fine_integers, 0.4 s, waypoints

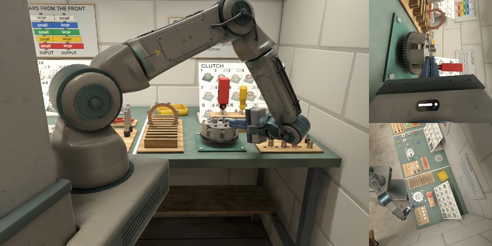R 527 -237 876, 55 82 -17, 10 14 98, 1. Base. Camera -351 -319 1155, 91 27 -31, 29 -96 1
52653,-23690,87561,6260,20626,17305,130,0,0,0

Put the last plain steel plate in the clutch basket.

52746,-23683,87565,6343,20570,17258,1630,1,0,4
